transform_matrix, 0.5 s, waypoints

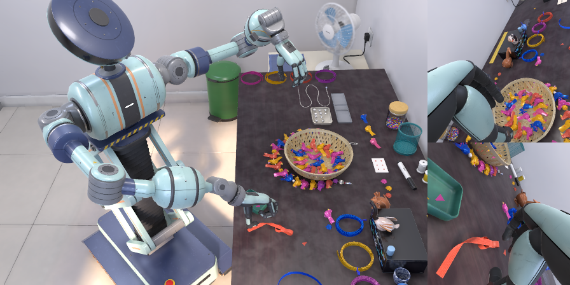R 639 117 57, 45 -3 -89, 25 96 10, 28, tips 16 17 107, 16 77 108, 6 43 74, -10 40 66. L 413 472 319, 0 0 -100, -100 -1 0, 39, tips 15 -20 124, 21 -74 125, 4 -74 126, -12 -74 122. Camera 1206 -488 1133, -60 46 -66, 66 75 -8
right matrix: -0.856 0.252 0.451 0.639 0.269 0.963 -0.028 0.117 -0.442 0.097 -0.892 0.057; gripper: 0.028; thumb: 0.016 0.017 0.107; index: 0.016 0.077 0.108; middle: 0.006 0.043 0.074; ring: -0.010 0.040 0.066
left matrix: 0.010 -1.000 -0.001 0.413 -1.000 -0.010 0.000 0.472 0.000 0.001 -1.000 0.319; gripper: 0.039; thumb: 0.015 -0.020 0.124; index: 0.021 -0.074 0.125; middle: 0.004 -0.074 0.126; ring: -0.012 -0.074 0.122

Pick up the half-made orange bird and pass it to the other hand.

right matrix: -0.794 0.108 0.598 0.668 0.088 0.994 -0.063 0.150 -0.602 0.003 -0.799 0.054; thumb: 0.015 0.017 0.107; index: 0.016 0.076 0.107
left matrix: 0.007 -1.000 0.000 0.413 -1.000 -0.007 0.000 0.472 0.000 0.000 -1.000 0.319; thumb: 0.015 -0.020 0.125; index: 0.021 -0.074 0.126; middle: 0.004 -0.075 0.126; ring: -0.012 -0.075 0.122
